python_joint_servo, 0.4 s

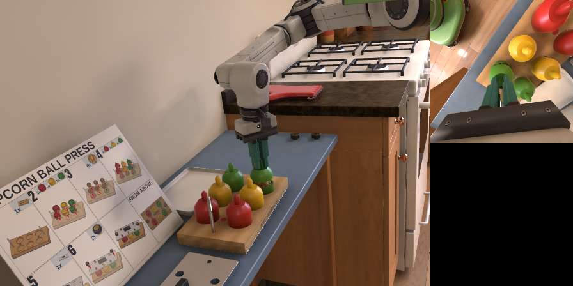R joints 50 84 -108 113 -103 76 -66, 699 44 111, 0 0 -100, 74 68 0, 13. Torso joints 492. Base. Camera 388 1077 598, 36 -86 -36, -93 -33 -14
arm.servo_j([0.867, 1.466, -1.882, 1.977, -1.800, 1.331, -1.159])
arm.gripper.move(0.013)
torso.move(0.492)
base.move(0.000, 0.000, 0.000)

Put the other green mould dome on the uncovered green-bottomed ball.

arm.servo_j([0.861, 1.441, -1.911, 1.954, -1.829, 1.309, -1.164])
arm.gripper.move(0.028)
